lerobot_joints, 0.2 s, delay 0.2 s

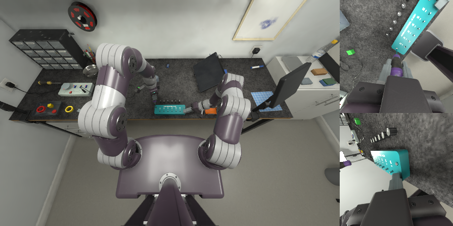R joints 18 69 23 81 67 57 -83, 409 -121 46, -1 81 -58, 2 -58 -81, 0. L joints -11 24 33 90 0 33 -56, 447 111 201, 1 0 -100, -93 -38 -1, 29. Torso joints 751. Base. Head 0 64. Camera -1 0 856, 44 0 -90, 0 -100 0
{"right_j1.pos": 17.9, "right_j2.pos": 68.8, "right_j3.pos": 23.3, "right_j4.pos": 81.5, "right_j5.pos": 67.4, "right_j6.pos": 56.6, "right_j7.pos": -83.2, "right_grip.pos": 0, "left_j1.pos": -11.3, "left_j2.pos": 23.7, "left_j3.pos": 32.7, "left_j4.pos": 89.8, "left_j5.pos": -0.3, "left_j6.pos": 33.3, "left_j7.pos": -56.1, "left_grip.pos": 31, "t1.pos": 751.2, "forward.pos": 0.0, "left.pos": 0.0, "turn_left.pos": 0.0, "pan.pos": 0.0, "tilt.pos": 64.1}

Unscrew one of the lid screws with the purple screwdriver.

{"right_j1.pos": 17.4, "right_j2.pos": 69.0, "right_j3.pos": 23.5, "right_j4.pos": 81.4, "right_j5.pos": 67.8, "right_j6.pos": 55.1, "right_j7.pos": -83.2, "right_grip.pos": 0, "left_j1.pos": -10.8, "left_j2.pos": 24.6, "left_j3.pos": 32.8, "left_j4.pos": 89.4, "left_j5.pos": 0.6, "left_j6.pos": 33.2, "left_j7.pos": -6.0, "left_grip.pos": 0, "t1.pos": 749.4, "forward.pos": 0.2, "left.pos": 0.0, "turn_left.pos": 0.0, "pan.pos": 0.0, "tilt.pos": 64.1}
